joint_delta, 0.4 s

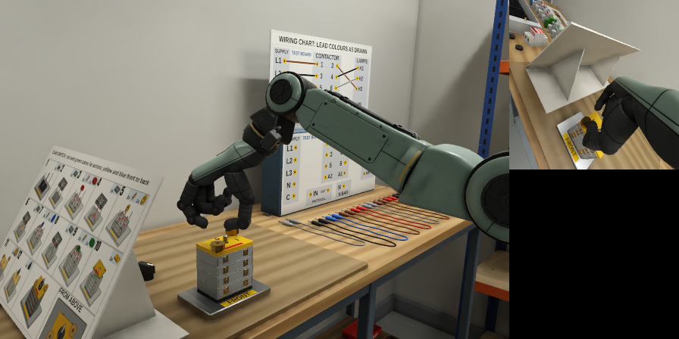R joints -24 20 93 16 -79 -26, 601 317 159, 0 0 -100, 61 79 0, 16, tips 22 32 128, 23 81 130, 8 53 90, -13 48 80. Torso joints 796. Base. Camera -62 516 399, 91 -37 -19, -37 -93 2

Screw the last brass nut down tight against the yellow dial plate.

R529532435601466318501t500499500i500500500m500500500r500500500 B500500500
